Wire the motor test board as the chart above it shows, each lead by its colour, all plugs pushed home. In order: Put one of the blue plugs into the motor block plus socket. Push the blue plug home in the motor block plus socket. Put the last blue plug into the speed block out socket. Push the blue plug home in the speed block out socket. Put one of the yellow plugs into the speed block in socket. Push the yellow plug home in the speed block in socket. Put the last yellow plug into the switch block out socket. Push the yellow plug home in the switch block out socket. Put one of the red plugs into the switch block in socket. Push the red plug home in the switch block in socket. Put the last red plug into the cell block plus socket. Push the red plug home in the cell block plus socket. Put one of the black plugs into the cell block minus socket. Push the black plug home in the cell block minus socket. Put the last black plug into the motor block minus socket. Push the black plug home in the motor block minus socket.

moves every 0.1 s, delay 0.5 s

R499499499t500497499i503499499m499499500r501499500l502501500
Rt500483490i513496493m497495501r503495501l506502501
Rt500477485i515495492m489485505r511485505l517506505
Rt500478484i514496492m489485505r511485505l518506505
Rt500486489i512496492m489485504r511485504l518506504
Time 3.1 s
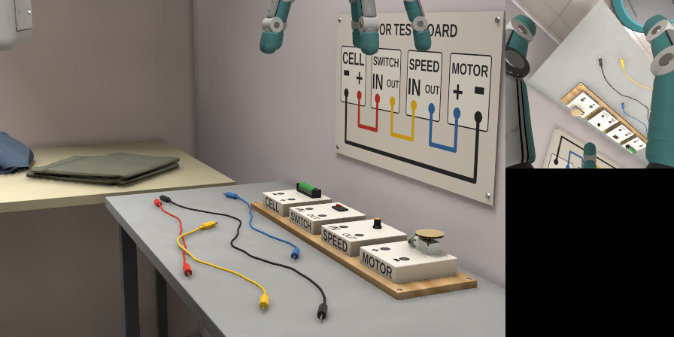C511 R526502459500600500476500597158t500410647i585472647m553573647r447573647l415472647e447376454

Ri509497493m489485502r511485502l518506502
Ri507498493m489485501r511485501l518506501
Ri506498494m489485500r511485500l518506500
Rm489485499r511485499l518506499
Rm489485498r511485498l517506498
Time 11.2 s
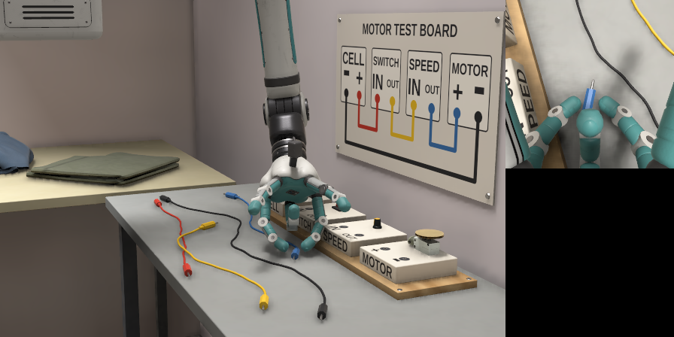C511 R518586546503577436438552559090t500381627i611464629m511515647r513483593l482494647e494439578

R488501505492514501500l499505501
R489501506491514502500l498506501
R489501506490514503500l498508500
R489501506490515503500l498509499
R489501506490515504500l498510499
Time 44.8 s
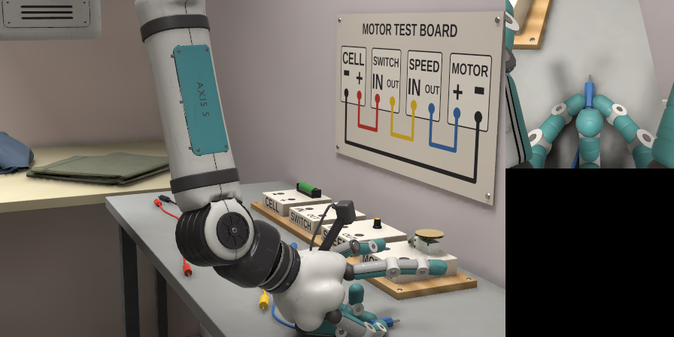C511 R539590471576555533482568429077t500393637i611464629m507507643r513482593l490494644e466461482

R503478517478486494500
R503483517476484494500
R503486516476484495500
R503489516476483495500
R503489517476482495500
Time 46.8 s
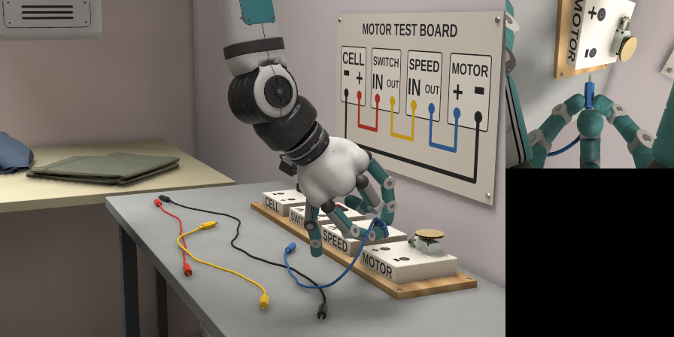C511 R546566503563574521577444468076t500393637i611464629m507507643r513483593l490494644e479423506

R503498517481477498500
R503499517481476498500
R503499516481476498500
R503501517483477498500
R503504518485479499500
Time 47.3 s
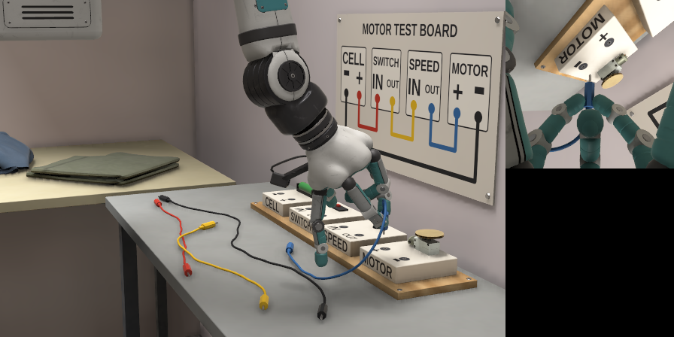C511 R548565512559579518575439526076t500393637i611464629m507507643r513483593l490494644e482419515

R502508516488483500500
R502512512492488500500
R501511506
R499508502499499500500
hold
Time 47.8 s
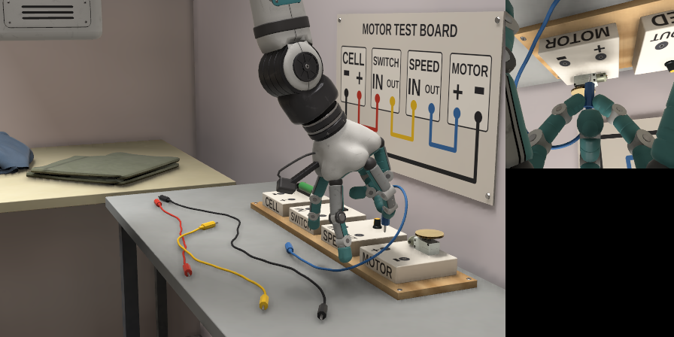C511 R550566521554583516550454573076t500393637i611464629m507507643r513483593l490494644e485418523

R499500500
hold
hold
R499501500501500499500
R500502501501500498500
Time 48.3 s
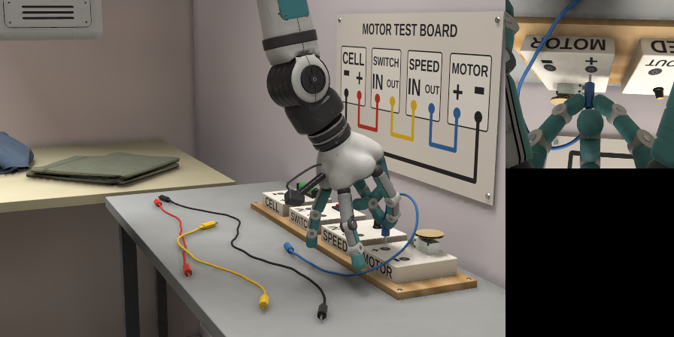C511 R550572525552584515542460581076t500393637i611464629m507507643r513483593l490494644e488422525

R500502501500500498500
R499502501
R499503500
R499503500
R499503500
R499503500
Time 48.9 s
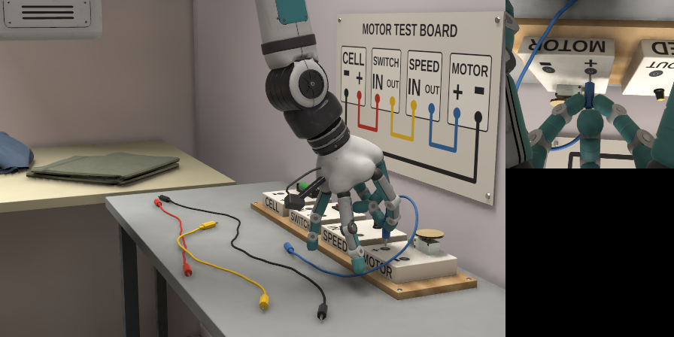C511 R551573525554583516541458581076t500393637i611464629m507507643r513483593l490494644e489423524

R499503500
hold
hold
R497504500
R497508500
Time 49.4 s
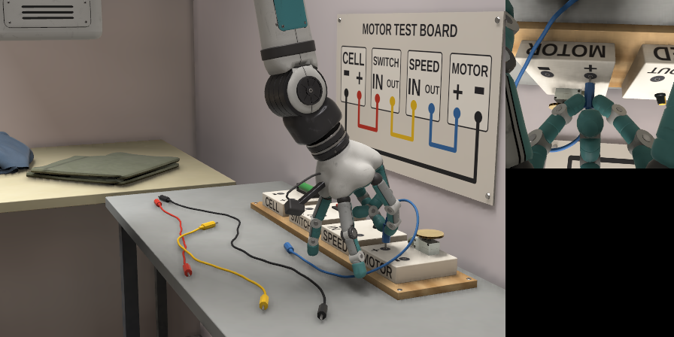C511 R551574525554583516541458581076t500393637i611464629m507508643r513483593l489494644e489425524

R497509500
R497509500
R496510500
R496511500
R497511501
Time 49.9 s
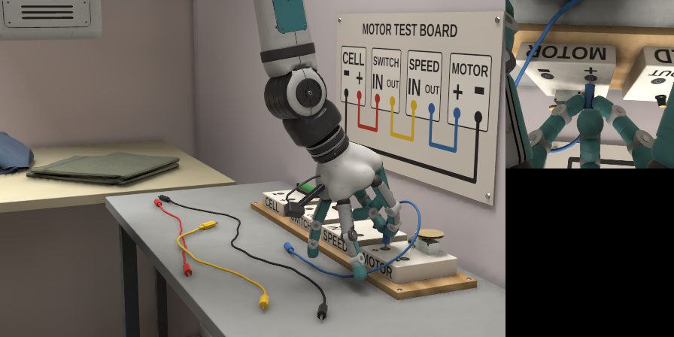C511 R550576525554583516541458581076t500393637i611464629m506508643r513483593l488495645e490426524

R497511501
R498511501
hold
R499507502
R500504502
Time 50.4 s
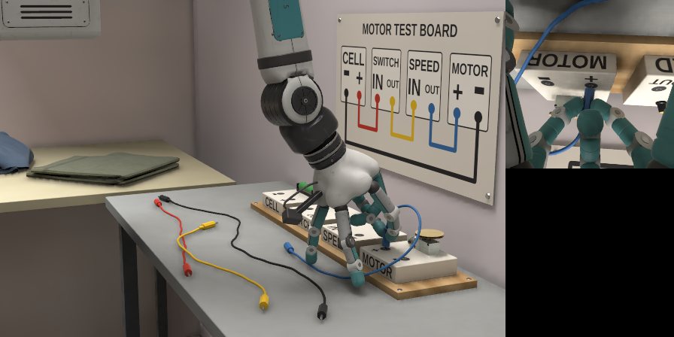C511 R550577524555582516540458581076t500393637i611464629m502510642r513483593l485498645e490428523

R501503502
R501503502
R500503502
hold
hold
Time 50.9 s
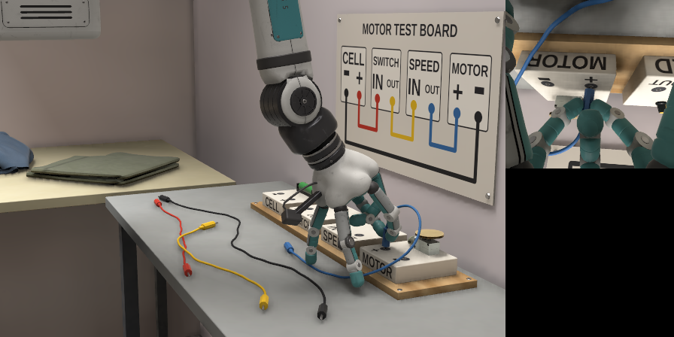C511 R550577524555582516540458581076t500393637i611464629m503509642r513483593l485497645e490428523

Rt500505504m503504500l498500499
Rt500490493m504506500l493498500
Rt500482486m504506500
Rt500483485m505506500l493497500
Rm505506503l499499501
Rm503502504l502500502
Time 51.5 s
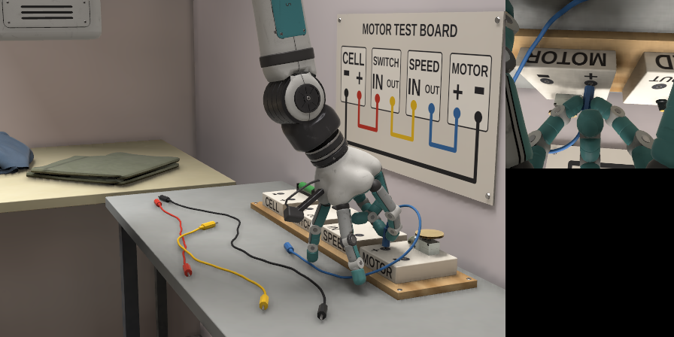C511 R550576524555582515540458581075t500393638i611464629m504508642r513483593l486495645e490427524

R499499500m500498503
Rm499497502l503501501
Rt500498498m499499502
hold
hold
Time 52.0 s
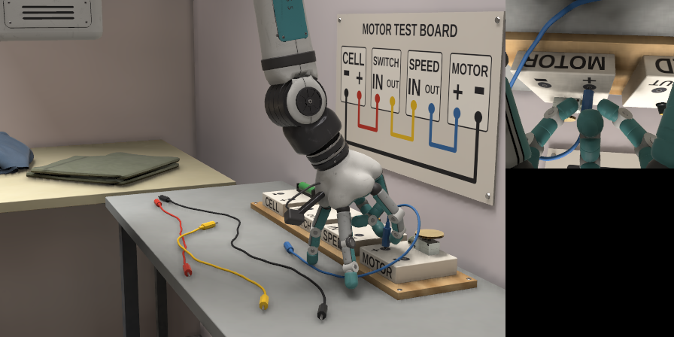C511 R550578525554583516541458581093t500377624i611464629m511516643r513483593l479493645e490428524

R500492499503499502500
R501486498505499503500
R500486498503499502500
R499490499501499501500
R499495500
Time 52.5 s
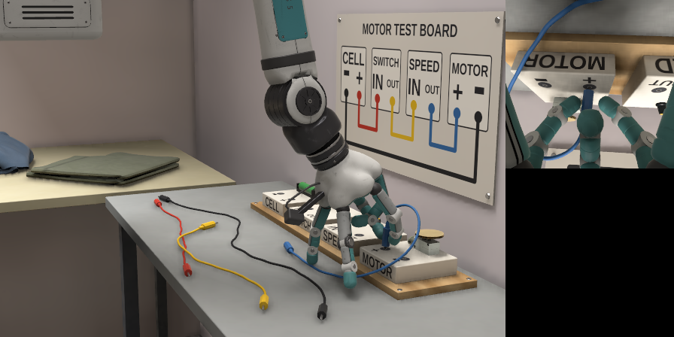C511 R550578525553583516541458581093t500375623i611464629m511515647r513483593l483494647e490428524

hold
hold
Rt500515514m496494500l507503500
Rt500518515m496493499l508503499
Rt500515512m495492498l509503498
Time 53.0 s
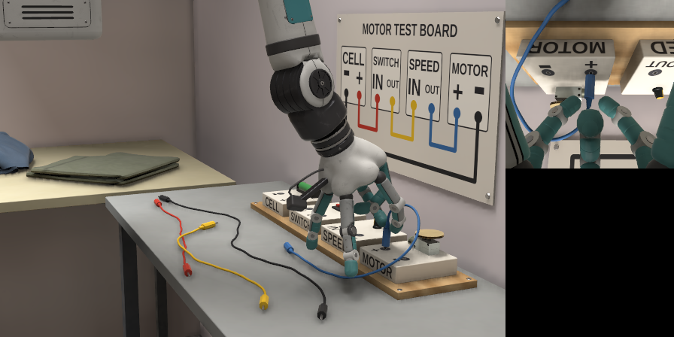C511 R551573524551584520541456580093t500375623i611464629m511515647r513483593l483494647e488424523

Rt500507505m493491496l511503496
Rm494492496l511504495
Rm493490494l512504494
Rm491489492l514505491
Rm490489491l514506490
Rm488489490l514508490
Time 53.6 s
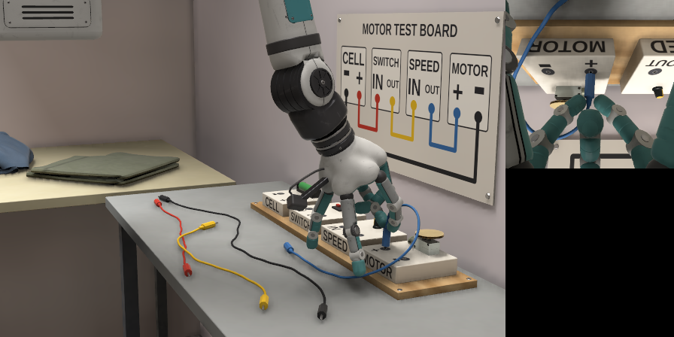C511 R551573524551584520541456580077t500392638i611464629m507509646r513483593l490497646e488424523

Rl513509490
Rm487490490l513510490
hold
hold
R498503500
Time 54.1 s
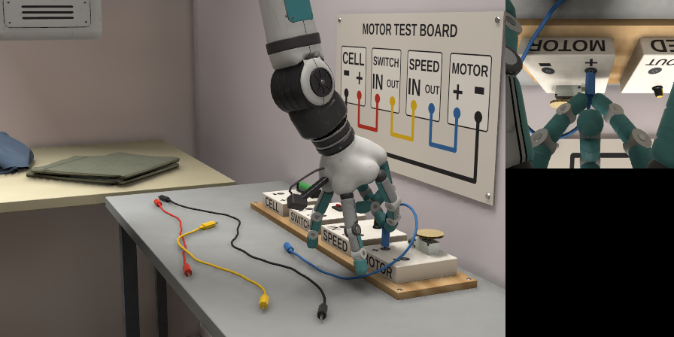C511 R551572524551584520541456580075t500394639i611464629m506506646r513483593l493496646e488424523

R496507500
R495510500
R495512500m496488493l512500493
R496512500m498482491l518497491
R496513500t500499499m500480490l519494490
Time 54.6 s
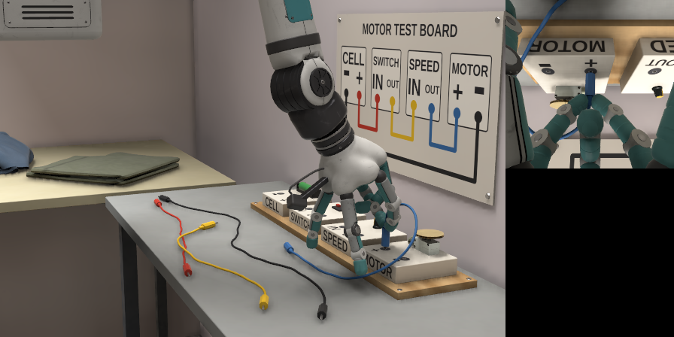C511 R551573524551584521541456580075t500394639i611464629m505508646r513483593l491498646e488424523

Rl518494490
R496510500l518494490
R496507501l518495490
R497503501
R498500501
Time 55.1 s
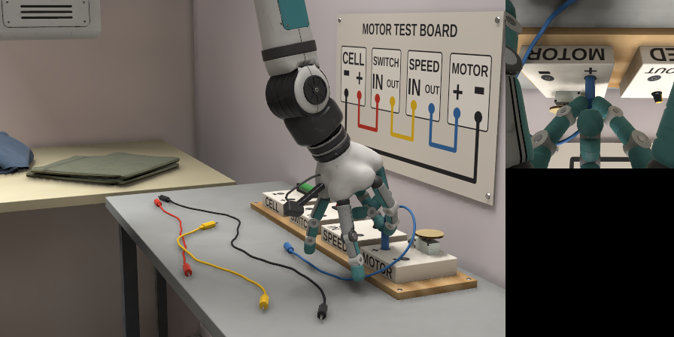C511 R550574524552583521540455580076t500394639i611464629m504509646r513483593l491499646e489426522

R498498501l506505497
R497499500m496485491l508511495
Rm496485491l508515494
Rm497484490l510515492
Rm497483489l511515489
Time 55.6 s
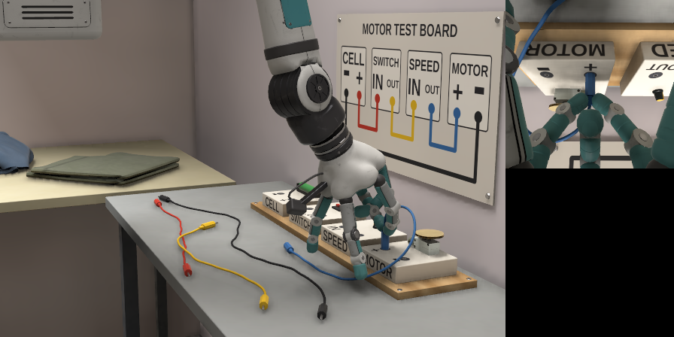C511 R551574525552583521540455580075t500393638i611464629m508505645r513483593l494494645e489425522

Rt500504503m503502499l494506499
Rt500489492m504507501l491503501
Rt500482485m503507501l493496501
Rm503507501l495491501
Rt500494493m502507500l495492501
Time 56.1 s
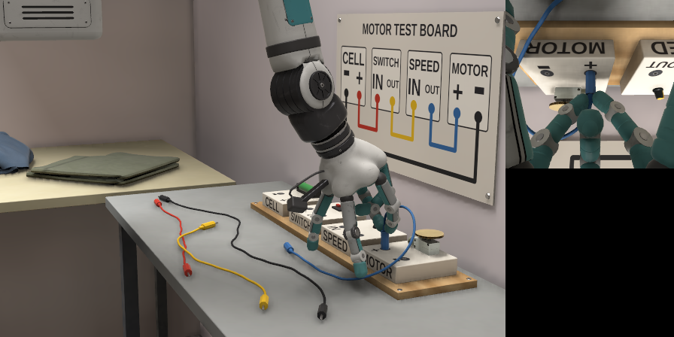C511 R551573524551583521541455580076t500393638i611464629m509504646r513483593l494498646e488424523

Rm500504501
Rt500500499m498502501l498498501
Rt500495496
Rt500494495m498500500
Rt500497497
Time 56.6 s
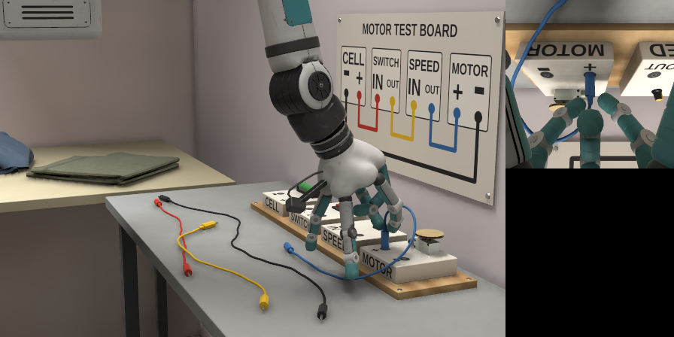C511 R550573524551584520541456580092t500377624i611464629m513512646r513483593l485496646e488424523

Rt500501501
hold
Rt500500499
R499498500t500500499
R497494500t500499499
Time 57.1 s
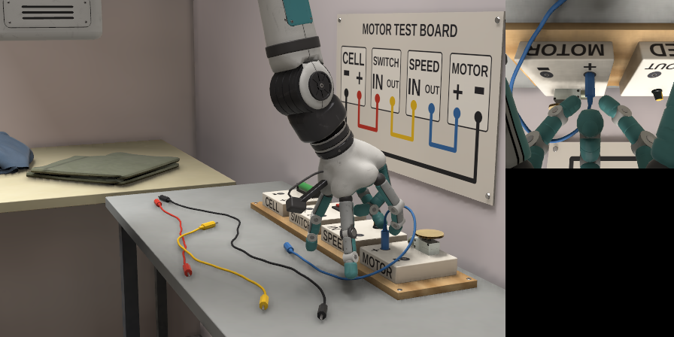C511 R551574524551584520541456580093t500376624i611464629m511515647r513483593l483494647e488424523

R494489499500501500500
R489480498500502500500
R483473498502503500500
R477475502508507502500
R474483507514512505500
R479492509519515506500
R484499508521517507500
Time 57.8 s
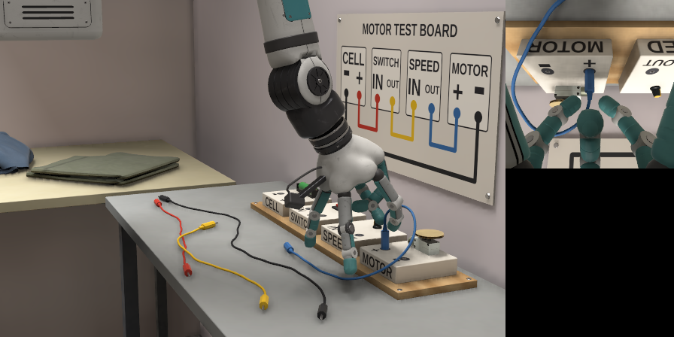C511 R549570524551584520542456579093t500376623i611464629m511515647r513483593l483494647e486419523

R487502507522517508500
R487503507522516509500
R488503507522515510500
R489503507522515511500
R489505507521515513500
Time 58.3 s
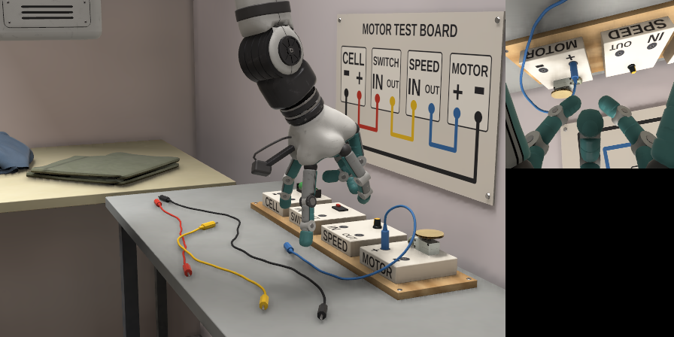C511 R538561527550582529560444557093t500375623i611464629m511515647r513483593l483494647e481412520

R489505507521514514500
R489505507520513515500
R489505506520512517500
R490506506519511518500
R490507507518510519500
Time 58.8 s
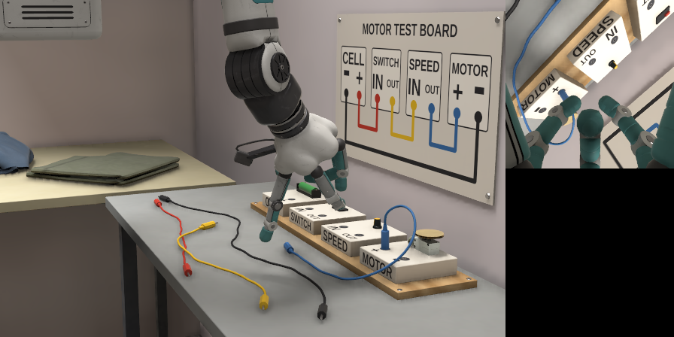C511 R531563531546576547582444510093t500375623i611464629m511515647r513483593l483494647e481418513

R491507507517510521500
R491507506516509522500
R491508506515507523500
R492509506513506525500
R493509506511505526500
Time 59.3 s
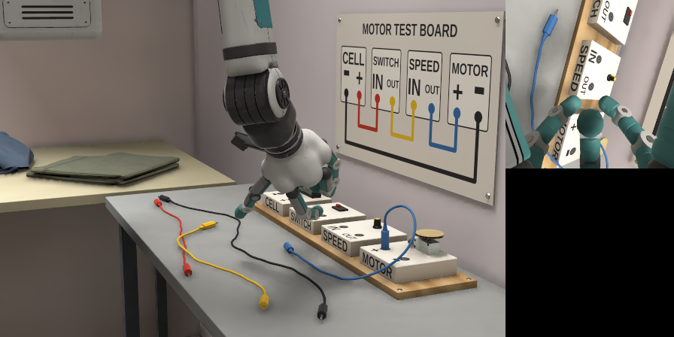C511 R526566535535568564593476474093t500375623i611464629m511515647r513483593l483494647e482426508

R494510506509504526500
R494511506506502526500
R495512506504501524500
R495513505502500520500
R495514504500500515500
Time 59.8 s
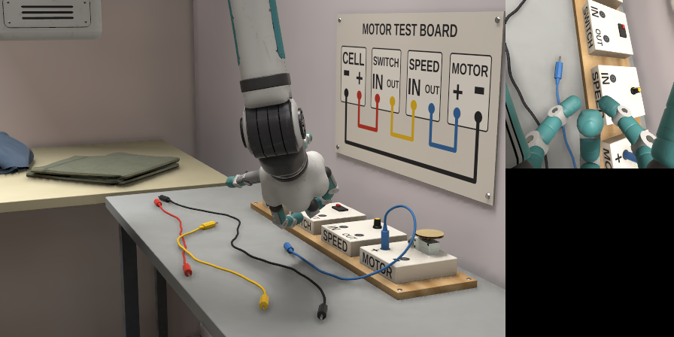C511 R521571539517560578587528460093t500375623i611464629m511515647r513483593l483494647e485438506

R497511503500500508500
R498508502
hold
hold
hold
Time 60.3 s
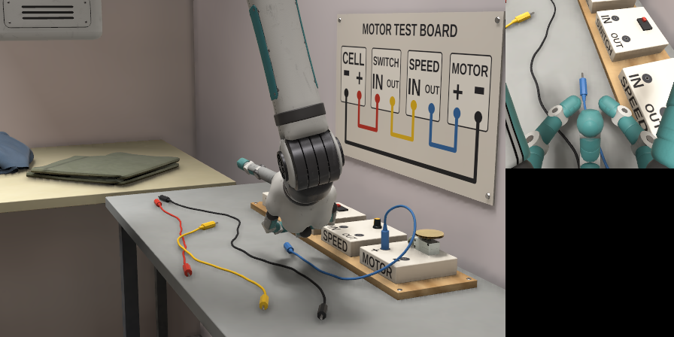C511 R518578542493555583565566462093t500375623i611464629m511515647r513483593l483494647e489450508

R498501506
R498504512500499499500
R498508516500497499500
R497512516500497499500
R497514511500498499500
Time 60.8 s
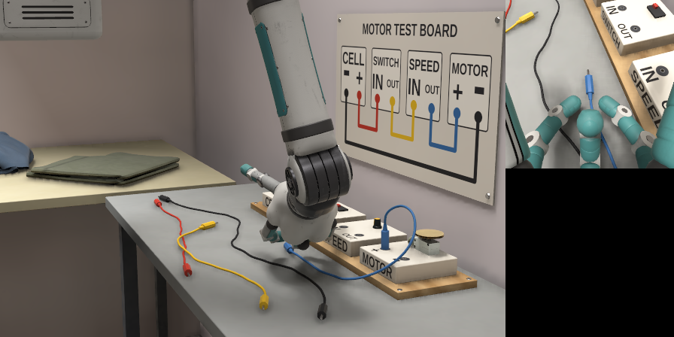C511 R517581542491555583562569462093t500375623i611464629m511515647r513483593l483494647e489453509

R498513505
R499509501
R499506500
Rm498502500l498502500
R499502501m496506501l495506501
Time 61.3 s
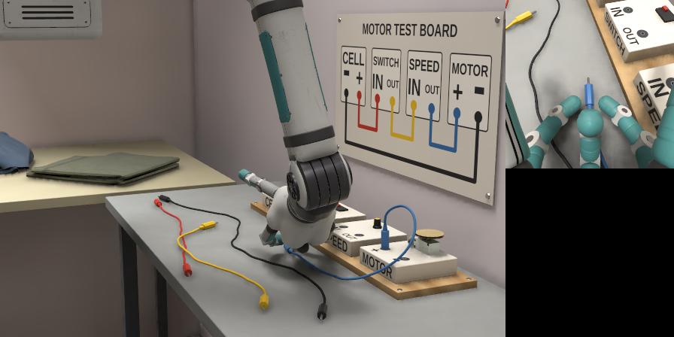C511 R516587549488555583564568464093t500375623i611464629m511515647r513483593l483494647e491457513

Rm494509501r499500500l493509501
Rm493511502l492510502
Rm493512503l491510502
Rm494513503
Rt500514513m489498500l505510500
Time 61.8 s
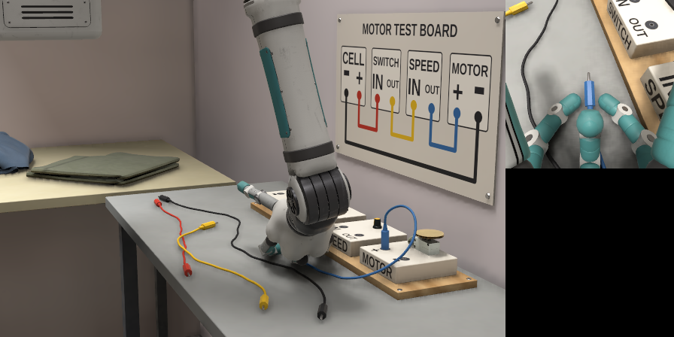C511 R516589549488555583565568465093t500375623i611464629m513512646r513483593l485491646e491460513

Rt500518515m488489491l510509495
hold
Rt500507505m493496495r501500501l502507498
Rm493496495r500501502l500510498
Rr500502504l500510499
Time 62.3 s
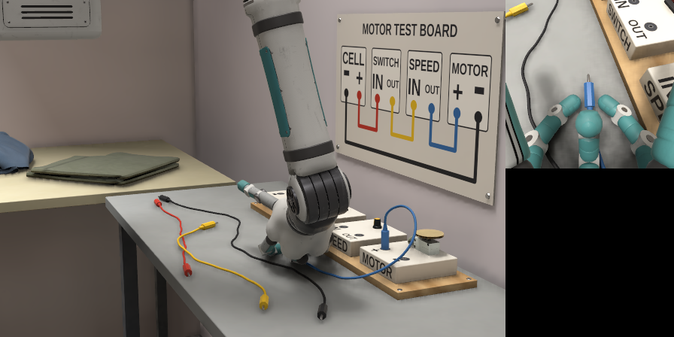C511 R516589550488554583565568465092t500376623i611464629m511513646r512483593l484493646e491460513

Rm492495495r500503504l499509499
Rr500504504l498509500
hold
hold
Rm493491495r499499500l510505496
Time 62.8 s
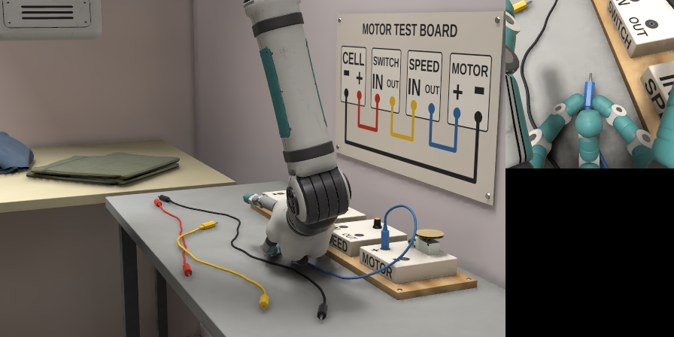C511 R516589549488555583564568464076t500393638i611464629m507508643r512482593l489494645e491460513

Rm491488490r499498499l514506491
Rr498498499
Rm490490490l513508490
Rr498500502
Rr498502505
Rr498504507
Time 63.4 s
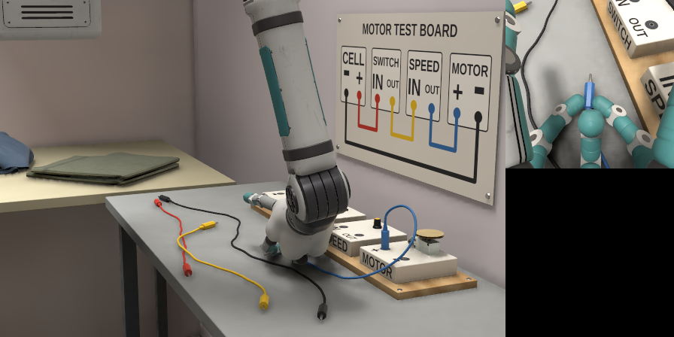C511 R516589549488555582564567464076t500393638i611464629m507508644r513483593l489494646e491460513

hold
Rr500501501
Rr501502501
hold
Rr501503503
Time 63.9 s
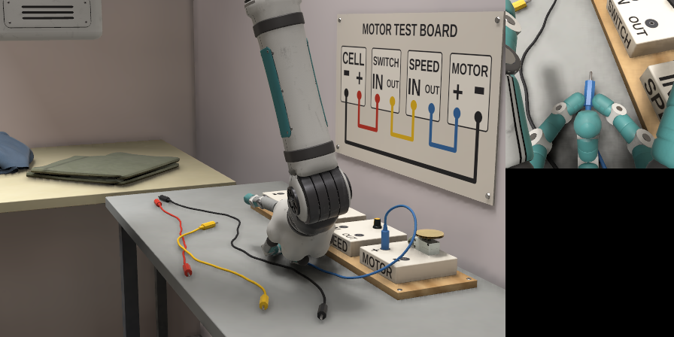C511 R517590549488555582565567464076t500393638i611464629m508506643r512482592l490493645e491460513

Rr500503505
R500495501r499504506
R501489501501499499500r498504507
R502480500499496497500r499499499
R503474500496493493500
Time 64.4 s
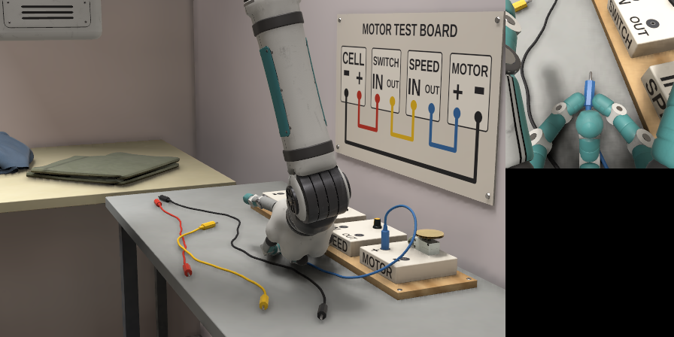C511 R516590549488556582564567464076t500393638i611464629m508506643r513483591l490493645e491460513

R505475500492489487500
R505479501489485483500
R506482501487482481500
R506484500487481480500
R507485500487482480500
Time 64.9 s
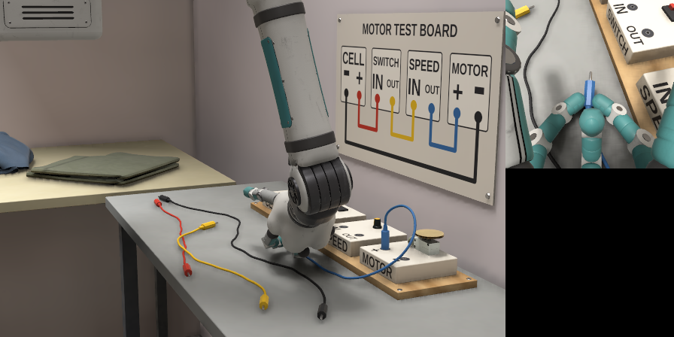C511 R517584549487557581568564465074t500393638i611464629m508506643r512485596l490493645e492451514

R508486499487482480500
R509487499487482480500
R509488500487482480500
R509489499487483480500
R510490498488483481500
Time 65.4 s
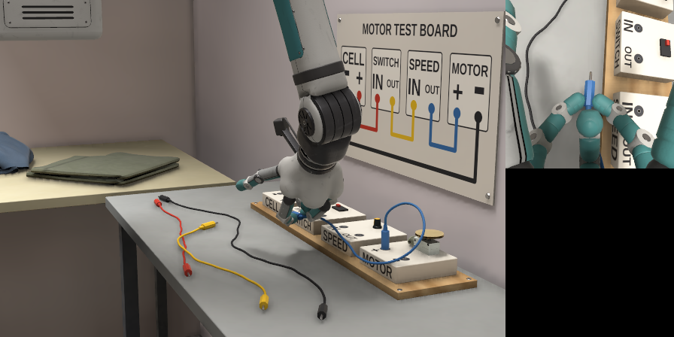C511 R521574549489578562594529480075t500393638i611464629m508506643r512483594l490493645e491430524

R510492498488483482500
R510494498489484482500
R508495499490487484500
R507496498491489487500
R506497498492489488500
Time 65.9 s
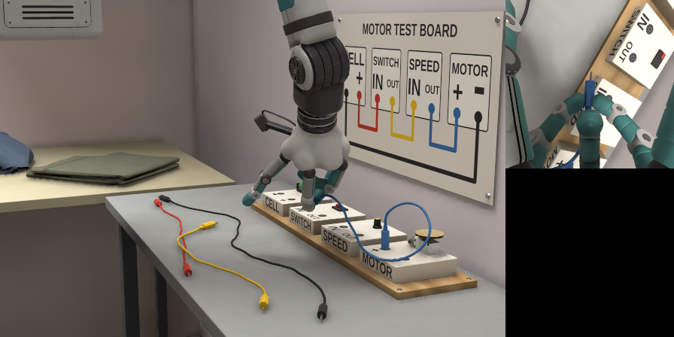C511 R527568548505592540599490512075t500393638i611464629m508506643r512483594l490493645e487415533

R506497499493490489500
R506498499493491490500
R506498498493491490500
R506499498493490489500
R507499497493489488500
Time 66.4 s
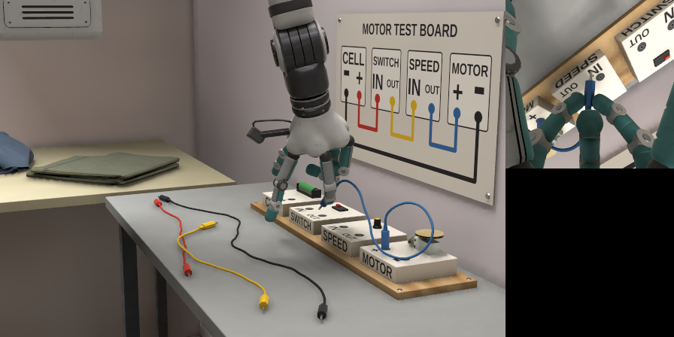C511 R533566546524594525585467541075t500393638i611464629m508506643r512483594l490493645e485411537

R508500497492489487500
R509501497491488486500
R510504497490487485500
R509509496491489487500
R507512496494491490500
